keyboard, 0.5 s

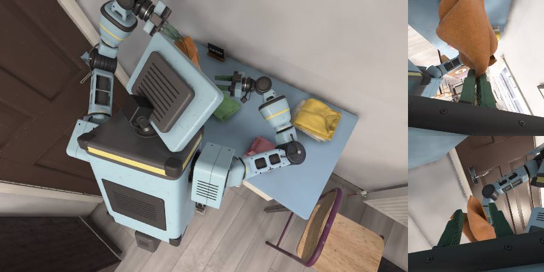R -19 726 568, -97 6 22, -23 -11 -97, 43. L -147 518 616, 71 61 -34, 69 -51 52, 5. Base. Camera 1746, -10 92 38, 99 10 0

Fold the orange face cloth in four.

R> a34 r3 w20 k5 q4 j2
